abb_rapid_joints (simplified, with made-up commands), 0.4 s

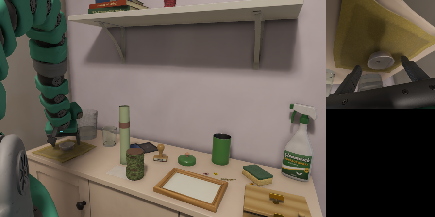R joints -79 18 11 25 39 -3 -53, 263 645 39, 19 52 -83, -94 34 0, 90. Torso joints 292. Camera 110 -325 404, 54 81 -22, 84 -55 3
MoveAbsJ [-78.7,17.8,10.8,24.6,38.8,-3.1,-53.0], v10, fine, tool0;
g_MoveTo 89.5;
Set_torso [291.9];

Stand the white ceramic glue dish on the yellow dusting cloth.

MoveAbsJ [-74.3,14.2,6.5,27.3,42.2,-2.8,-51.1], v200, fine, tool0;
